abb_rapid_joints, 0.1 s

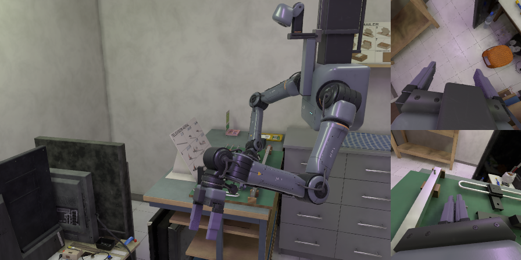R joints 59 46 -128 100 22 11 -153, 362 -62 41, 23 88 -42, 93 -7 36, 7. L joints 21 29 17 90 7 -98 -1, 524 622 243, 21 42 -88, 53 -81 -26, 94. Torso joints 537. Base. Camera 473 1400 769, 8 -96 -28, -100 -8 -2
T_ROB_R: MoveAbsJ [59.4,46.4,-127.9,100.4,21.6,11.0,-153.1], vmax, fine, tool0;
T_ROB_R: g_MoveTo 7.2;
T_ROB_L: MoveAbsJ [21.1,28.6,17.2,90.0,7.5,-97.9,-1.3], vmax, fine, tool0;
T_ROB_L: g_MoveTo 94.0;
Set_torso [537.4];
Set_base [0.0,0.0,0.0];

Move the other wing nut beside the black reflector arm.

T_ROB_R: MoveAbsJ [59.3,46.3,-127.9,100.2,21.6,11.0,-153.1], vmax, fine, tool0;
T_ROB_R: g_MoveTo 22.5;
